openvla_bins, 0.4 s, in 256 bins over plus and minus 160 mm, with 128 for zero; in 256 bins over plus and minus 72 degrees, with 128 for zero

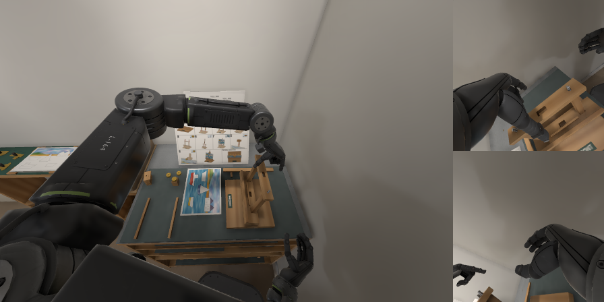R 208 261 457, -1 -85 52, 99 6 11, 36, tips 13 15 105, 18 64 105, 3 63 105, -11 64 102, -23 66 92. L 151 59 544, -20 73 65, -98 -15 -13, 59, tips 13 9 104, 13 -89 104, 5 -37 67, -9 -34 64, -18 -31 62. Base. Head 17 46. Camera 722, 0 -69 -72

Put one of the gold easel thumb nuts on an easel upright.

128 128 128 128 128 128 113 128 128 128 128 128 128 128 128 128 128 128 128 128 128 128 121 126 128 128 126 125 162 128 120 129 128 132 129 128 128 127 128 128 125 129 127 126 128 128 128 128 128
